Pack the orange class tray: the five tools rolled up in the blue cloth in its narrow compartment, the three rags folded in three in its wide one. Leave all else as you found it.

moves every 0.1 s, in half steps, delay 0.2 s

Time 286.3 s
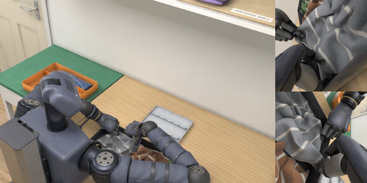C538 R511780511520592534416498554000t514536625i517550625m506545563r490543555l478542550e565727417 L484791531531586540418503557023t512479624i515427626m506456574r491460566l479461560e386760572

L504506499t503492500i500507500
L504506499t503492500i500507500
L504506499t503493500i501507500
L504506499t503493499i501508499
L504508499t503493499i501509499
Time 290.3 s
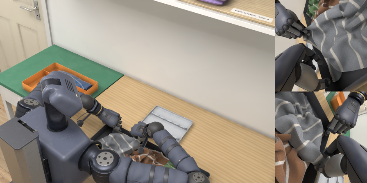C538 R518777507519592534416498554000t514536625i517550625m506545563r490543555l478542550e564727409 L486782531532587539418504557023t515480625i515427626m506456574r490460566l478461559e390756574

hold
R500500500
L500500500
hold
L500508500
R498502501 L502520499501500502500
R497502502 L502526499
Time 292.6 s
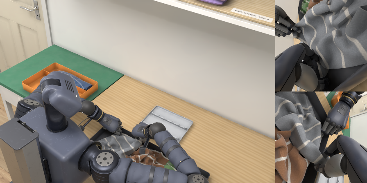C538 R519778507520592534416498554000t514536625i517550625m506545563r490543555l478542550e564728408 L487791531530586540417503556023t512480624i515427626m506456574r490460566l478461559e390760572

Lt504498500
L498508501t502494499i501504500m500500499r500499499l500500499
Lt501490498i501509499m500500497r500500497l501500497
L500508500t502481496i502518497
L500508500t503473492i504528492m500500497r500500497
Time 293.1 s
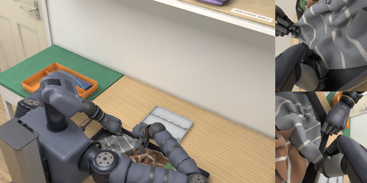C538 R519778507520592534416498554000t514536625i517550625m506545563r490543555l478542550e564728408 L487791530527586542417500555021t514478624i515426625m506456574r490460565l478461559e392760572

L500508500t503474491i505528490m500500497r500500497l501499498
L502506499t502480492i504521491m500500497l501499498
Li503517493m500500497r500500497l500500498
R500500500 L502506496t501483493m500500497r500500497l500500498
Lt501484493i502516493m500500497l500500498
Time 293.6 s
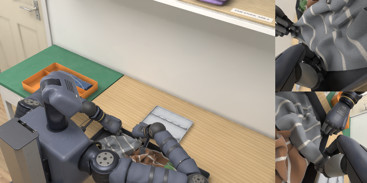C538 R519778507520592534416498554000t514536625i517550625m506545563r490543555l478542550e564728408 L488791530527586542416500555000t517458620i518446621m506456569r490460561l479460555e393761572

L503504498t503482492i503516493m500500497r500499498l500499498
L503506498t503480491i502517492m500500497r500499498l500499498
L505506497t504479491i503517492m500499498
Lt504478490i504518491r499499499l500499499
L502506496m500499499l500499499
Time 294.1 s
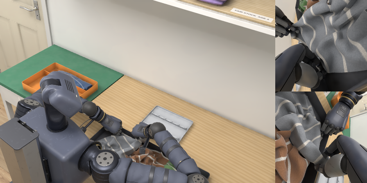C538 R519778507520592534416498554000t514536625i517550625m506545563r490543555l478542550e564728408 L488791530527586542416499555000t515458621i518449621m506456564r490459557l479459552e394761572

L503506498500500500500t504477489i504519490r500499499
Lr500498499
hold
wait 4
L500498500
L500492500
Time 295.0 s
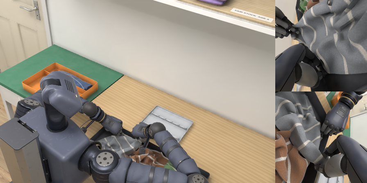C538 R519778507520592534416498554000t514536625i517550625m506545563r490543555l478542550e564728408 L489791529527586542416500555000t515457621i517449622m506455563r490457556l478458551e395761572

L501484502t504477489i504521489
L500480500
L497480499t500502503i499496503m500501512r500503510l501503509
L498480501
L497480502t501501502i499498502
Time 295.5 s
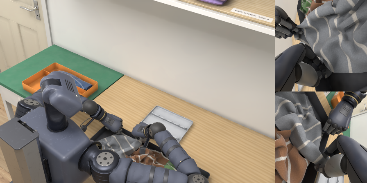C538 R519778507520592534416498554000t514536625i517550625m506545563r490543555l478542550e564728408 L489788529527587542416499555000t515456621i517447623m506455563r490457556l478458551e396760573

L497482502t501498501i500503501
L498490501t501498500i501505500
Li501506499
Lt502484494i503517493m500500498r500500499l500499498
R500496500 L497496502498500501500t501488496i502511496m500500497r500500498l501500498
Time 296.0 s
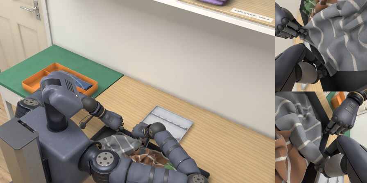C538 R519778507520592534416498554000t514536625i517550625m506545563r490543555l478542550e564728408 L488784529527587542417499555000t515458625i516446626m506456575r490460566l479461560e396757573

R496484501 L491480511493496505500t501500499i500499499
R491472501 L483462521489492505500t500521501i498480501m500500501r500500501l500500501
R489468502 L480456524487490506500t500535500i498469500
R489466502 L477456523486490507500t500530500
R489466502 L478456525487490509500t500519499i499482499
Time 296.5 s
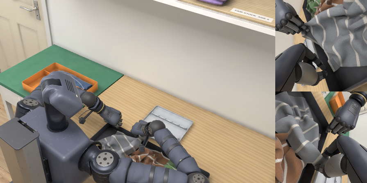C538 R518774507520592534416498554000t514536625i517550625m506545563r490543555l478542550e564727408 L486778532523590538414500552004t515466625i516438626m506456573r490460565l479461558e394754575

R489466502 L481458525486490507500
R489464505498502501500 L483464528480488506500i500498500
R487464506497506502500 L485474535476484507500
R487464509495506503500 L488480535475482505500
R488466511494506502500 L488480535475480505500
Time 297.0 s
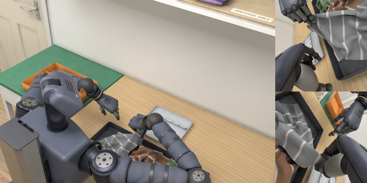C538 R515764508519592533416498555000t514536625i517550625m506545563r490543555l478542550e564723411 L480768539513596525409502542042t515492624i515414626m506456574r490460566l479461559e388746576

R488464511495506503500 L488480535473480506500
R487464509495506503500e500472522 L488480535473480506500
R487464509495506503500 L485480535476482507500
R487464509496508501500 L485480535476482507500
R487464509496508501500 L486482536475480505500
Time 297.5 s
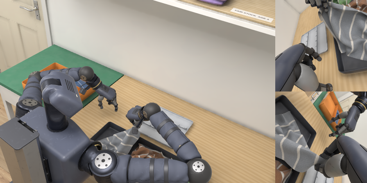C538 R512755510519594527420499560000t514536625i517550625m506545563r490543555l478542550e565718417 L476763548505600502403505524042t515492624i515415626m506456574r490460566l479461559e380744576

R488464508495506503500 L488482535475480505500
R488464508495506503500 L485482535475482505500
R488464508495506503500 L487480533475482505500
R487464509497506502500 L485482535475482505500
R489462512495508503500 L486482536475482505500
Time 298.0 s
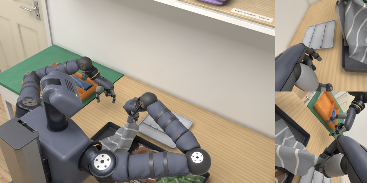C538 R508745512518596522424500565000t514536625i517550625m506545563r490543555l478542550e564712423 L472757556502598478400503506042t515492624i515415626m506456574r490460566l479461559e375743575

R492458517494512509500 L491488533475482503500
R497454524496518515500 L497492531476482497500
R502454528498522518500e492478513 L499492530477480494500
R502454528496522519500 L499492530477480494500
R501454526495522518500 L497492531476482493500
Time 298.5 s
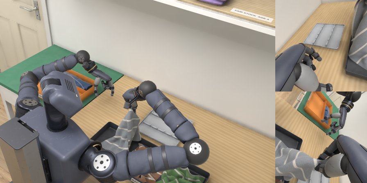C538 R506734517512598516432496574000t514536625i517550625m506545563r490543555l478542550e563706430 L470753565507590456401501488042t515492624i515415626m506456574r490460566l479461559e371743574

R501454526495522518500 L497492531477482491500e477502491
R501454526496520519500 L496494529478480493500
R501454526498520518500 L498494528477482494500
R503456525497522517500 L498492528477482494500
R501456526495522518500 L498494528477482494500
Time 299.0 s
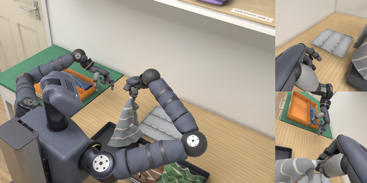C538 R506721524497599511450489586000t514536625i517550625m506545563r490543555l478542550e561700434 L469751572522577440405503469042t515492624i515415626m506456574r490460566l479461559e366744572

R501454526495522518500 L496494529477482494500
R501456526497522517500e486474512 L498494528477482494500
R508462529502524518500 L499496520480484492500
R513470533505526518500 L501498512486486490500
R517472535507528517500 L502500511489486491500
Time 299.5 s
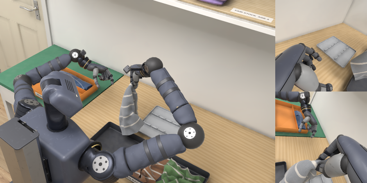C538 R506709532483598509471486595000t514536625i517550625m506545563r490543555l478542550e558695439 L470749580537561430411500454042t515492624i515415626m506456574r490460566l479461559e363746570

R517472535506528515500 L501500512487486492500
R514472534506528515500 L501500512487486492500
R514472534507528514500 L501500512489488491500
R514472534509528516500 L501500512489488491500
R514474534507528517500 L501500512487486492500
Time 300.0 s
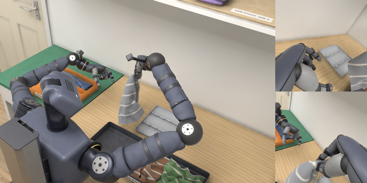C538 R509701541471593521499478598000t513536625i517550625m506545563r490543555l478542550e556692440 L470748583551549429418501442042t515492624i515415626m506456574r490460566l479461559e358748568

R514472534507526517500e487480506 L502500511486486490500
R514472534509526516500 L501500509488488489500
R513472533507528514500 L500500510489488491500
R511476531505526514500 L501500509490488492500
R507486517504516509500 L502500506492492496500
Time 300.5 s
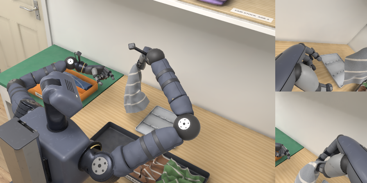C538 R513693552464586535528474592000t513536625i517550625m506545563r490543555l478542550e553688442 L471748586563536431426501433042t515492624i515415626m506456574r490460566l479461559e355750565

R503496505
hold
hold
hold
hold
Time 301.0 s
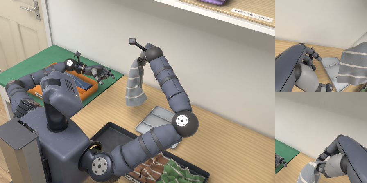C538 R514691555463584541538474589000t513536625i517550625m506545563r490543555l478542550e552685443 L472747587567531432429500430042t515492624i515415626m506456574r490460566l479461559e354751564

hold
hold
Li500499500
Lt500503500i501496500m499500507r500500502
Lt500509500i503489500m498493527r500502516l501502509
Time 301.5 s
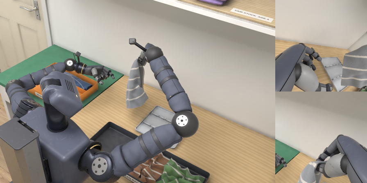C538 R514691555463584541538473589000t513536625i517550625m506545563r490543555l478542550e552685443 L472747587567531432429500430042t515492624i515415626m506456574r490460566l479461559e354751564

Lt500516500i505483499m498467546r498483545l500497531
Lt500516499i505484498m498445543r495449553l496469547
Lt500511498m499451524r497434538l493439535
Lm501472506r500454514l493438512
Lm500484500r501477500l497466498
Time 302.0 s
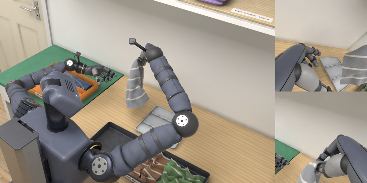C538 R514691555463584541538474589000t513536625i517550625m506545563r490543555l478542550e552685443 L472747587567531432429500430087t515509624i520396625m503418624r487432618l478448601e354751564

Lm500491500r501491498l499488496
Lt500501500l500496498
hold
hold
hold
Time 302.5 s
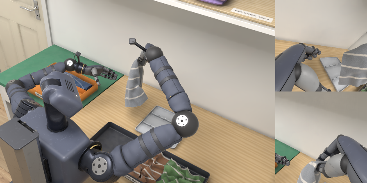C538 R514691555463584541538474589000t513536625i517550625m506545563r490543555l478542550e552685443 L472747587567531432429500430096t515512623i521394624m504394626r488394622l472397603e354751564

hold
hold
hold
hold
hold
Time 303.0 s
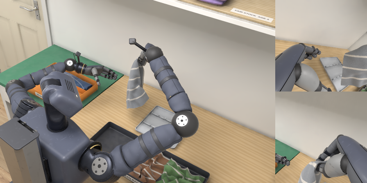C538 R514691555463584541538474589000t513536625i517550625m506545563r490543555l478542550e552685443 L472747587567531432429500430096t515512623i521394624m504394626r488393621l472396602e354751564

hold
hold
hold
hold
hold
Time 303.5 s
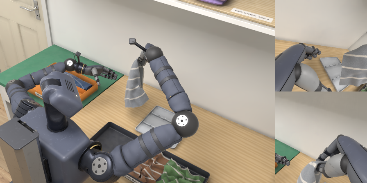C538 R514691555463584541538474589000t513536625i517550625m506545563r490543555l478542550e552685443 L472747587567531432429500430096t515512623i521394624m504394626r488393621l472396602e354751564

hold
hold
hold
hold
hold
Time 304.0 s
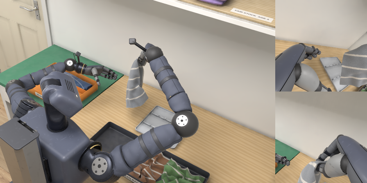C538 R514691555463584541538474589000t513536625i517550625m506545563r490543555l478542550e552685443 L472747587567531432429500430096t515512623i521394624m504394626r488393621l472396602e354751564

hold
hold
hold
hold
hold
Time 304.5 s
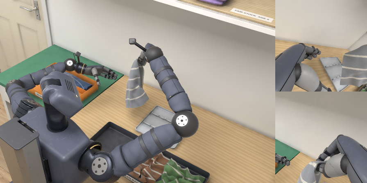C538 R514691555463584541538474589000t513536625i517550625m506545563r490543555l478542550e552685443 L472747587567531432429500430096t515512623i521394624m504394626r488393621l472396602e354751564

hold
hold
hold
hold
hold
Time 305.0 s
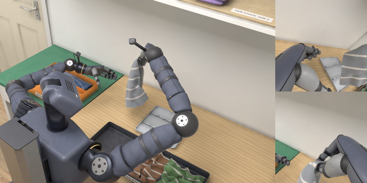C538 R514691555463584541538474589000t513536625i517550625m506545563r490543555l478542550e552685443 L472747587567531432429500430096t515512623i521394624m504394626r488393621l472396602e354751564

hold
hold
hold
hold
hold
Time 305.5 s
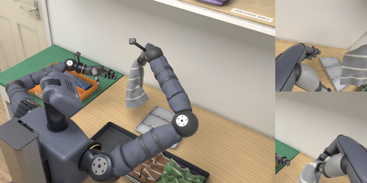C538 R514691555463584541538474589000t513536625i517550625m506545563r490543555l478542550e552685443 L472747587567531432429500430096t515512623i521394624m504394626r488393621l472396602e354751564

hold
hold
hold
hold
hold
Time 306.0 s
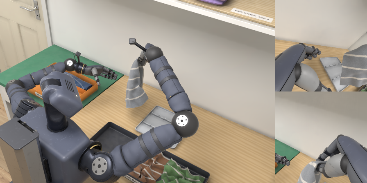C538 R514691555463584541538474589000t513536625i517550625m506545563r490543555l478542550e552685443 L472747587567531432429500430096t515512623i521394624m504394626r488393621l472396602e354751564

hold
hold
hold
hold
hold
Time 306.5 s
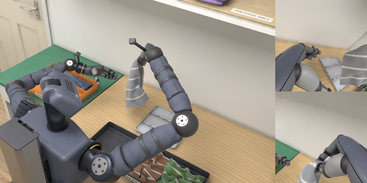C538 R514691555463584541538474589000t513536625i517550625m506545563r490543555l478542550e552685443 L472747587567531432429500430096t515512623i521394624m504394626r488393621l472396602e354751564

hold
R500496500 L500496500e498490501
R500484500e498482501 L500486500e498480501
R499468498e498466501 L498470501e500468500
R499454498e498456501 L499456498e500458500
R499446498e497454502 L499446498e501454502
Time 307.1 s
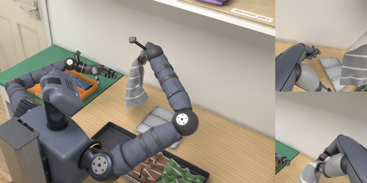C538 R514688555463584541538474589000t513536625i517550625m506545563r490543555l478542550e552684443 L472745587567531432429499430096t515512623i521394624m504394626r488393621l472396602e353749565

R500452500e497458502 L500450500e501456502
R500462500e501462502 L500460500e500462500
R500462500e501460502 L500462500e500462500
R500462500e500458500 L502462499e500460500
R499470498e502462499 L499470498e499462498
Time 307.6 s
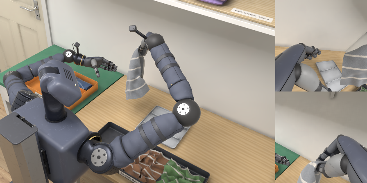C538 R514676555463584541538474589000t513536625i517550625m506545563r490543555l478542550e551672443 L471732587567531432429500430096t515512623i521394624m504394626r488393621l472396602e353737565

R499486498e503478498 L499486498e499478498
L500498500e503494501
Le501498502
hold
hold
